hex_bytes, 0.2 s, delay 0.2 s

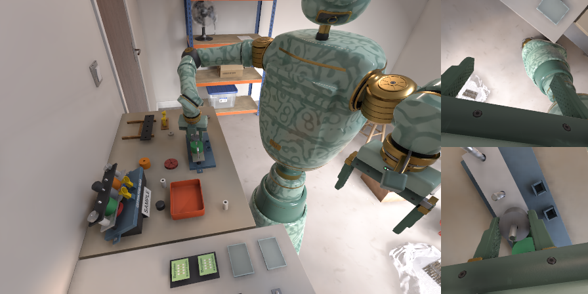R -100 558 739, 2 98 22, 100 0 -6, 38. L 303 352 258, 0 100 0, -54 0 84, 110. Base. Camera 1528, 1 63 77, 100 -2 0

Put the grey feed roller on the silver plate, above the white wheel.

7FD800806800800800B64800800800800800800000800800800
